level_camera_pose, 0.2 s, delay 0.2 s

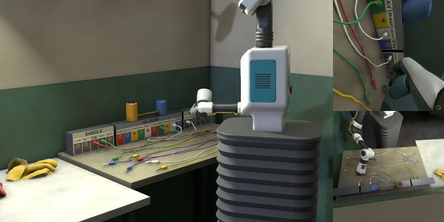R 190 546 2440, 46 74 49, -73 0 68, 12, tips 15 28 124, 15 66 126, 6 43 74, -10 40 66, -22 39 59. Base. Camera 1442, 0 20 98, 100 1 0
R547636860546574549427500568012t500500500i500500500m500500500r500500500l500500500 B500500500

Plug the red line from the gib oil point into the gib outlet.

R554640863556573538444500583012
